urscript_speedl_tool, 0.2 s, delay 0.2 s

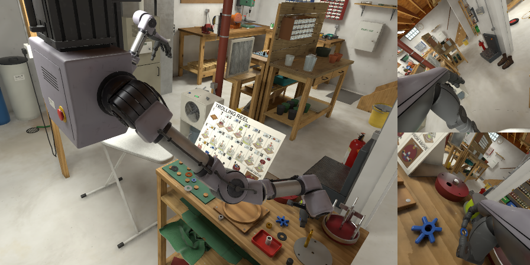R 464 792 705, 0 100 0, 45 0 89, 7, tips 15 31 108, 22 61 109, 5 45 63, -12 42 56, -28 39 51. L -180 390 1457, 0 100 0, -73 0 -68, 96, tips 15 12 123, 26 -105 124, 5 -106 125, -16 -106 122, -40 -102 103. Base. Camera 805, 4 51 86, 100 -7 0

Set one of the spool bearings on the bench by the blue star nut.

speedl(in_tool([0.002, -0.003, 0.049, -0.04, 0.01, 0.00]), a=5) # right
rq_move(255) # right
set_thumb([0.000, 0.000, 0.000]) # right
set_index([0.000, 0.000, 0.000]) # right
set_middle([0.000, 0.000, 0.000]) # right
set_ring([0.000, 0.000, 0.000]) # right
set_little([0.000, 0.000, 0.000]) # right
speedl(in_tool([0.000, 0.000, 0.000, 0.00, 0.00, 0.00]), a=5) # left
rq_move(0) # left
set_thumb([0.000, 0.000, 0.000]) # left
set_index([0.000, 0.000, 0.000]) # left
set_middle([0.000, 0.000, 0.000]) # left
set_ring([0.000, 0.000, 0.000]) # left
set_little([0.000, 0.000, 0.000]) # left
set_base([0.000, 0.000, 0.00])
